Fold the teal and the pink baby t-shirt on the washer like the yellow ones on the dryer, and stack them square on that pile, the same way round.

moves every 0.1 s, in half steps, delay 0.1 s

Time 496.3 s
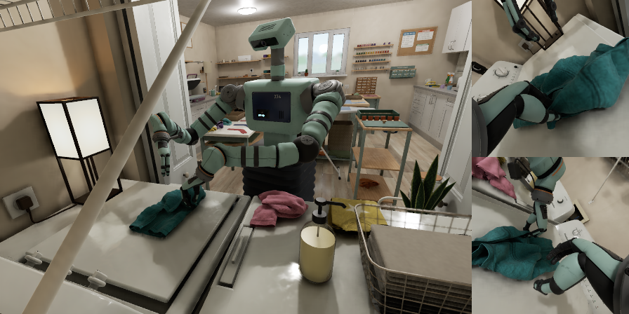C520 R429587449494599487527490404043t513512604i518567605m503567606e436578540 L455609425496600499599504510000t513468606i518457606m504460606e553563426

hold
hold
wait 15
R508498493502496501500t500503500i500499500m500499499 L507484501500496500500
R511498486502492501500t500508499i500496500m500497499 L513472503500490500500
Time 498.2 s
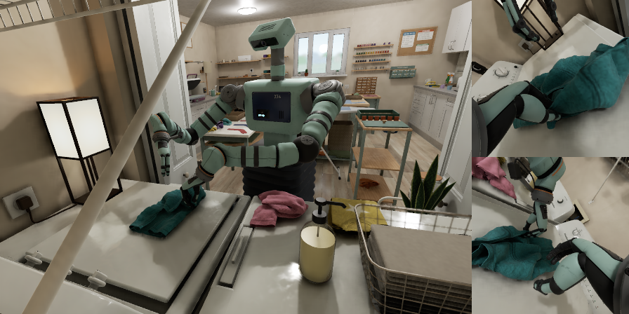C520 R429587449493599488528490404043t513512604i518567605m503567606e436578540 L455609425497600499599503510000t514468606i519458606m505460607e553563426

R515498479502488501500t500503500i500499500m500499500 L517462504500486500500
R516500474502486501500t500499500i500499500m500499500 L522458505502486501500
R517500473503484503500 L525462505502484501500
R518502471503484503500 L526470509500480500500
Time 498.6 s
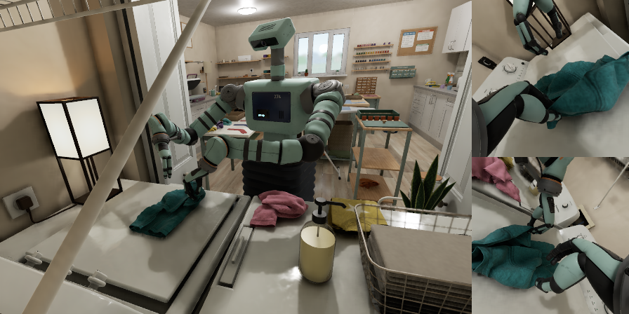C520 R431587444494599489537492407038t513515604i518566605m503566605e437577535 L459601426496600499598504520000t514468606i519458606m505460607e556562423

R521502468504482501500 L531478510500476500500
R522504469504480501500e511494455 L534488509500472503500
R521506468502480501500 L536492509500470503500
R522510466502480501500 L537494512502470501500
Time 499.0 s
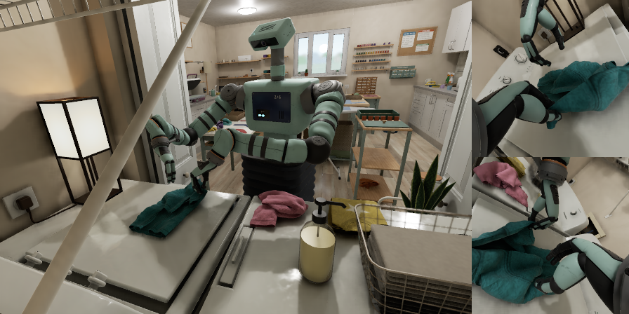C520 R435589437494599491550495413039t513514604i518565605m503565605e438574526 L465598427495600498592505539000t513468606i519458606m505460607e561563421

R521510468502482501500 L536494513502472501500
R520510472502484501500 L536496513502474501500
R517510475503484500500 L534496512502476501500
R515508479503486500500 L532496511502478501500
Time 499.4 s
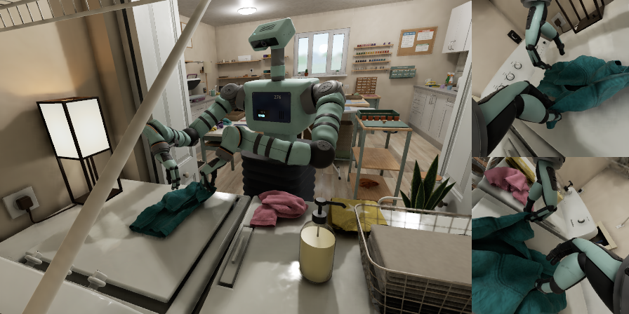C520 R439592430495600492561496421039t513514604i518565605m503565605e440573518 L472597430494600499582506557000t513468606i519458606m505460607e565567422

R514508483502488501500 L528496510502480501500
R513506487502490501500 L522498510500484500500
R508502493 L515498507500492500500
hold
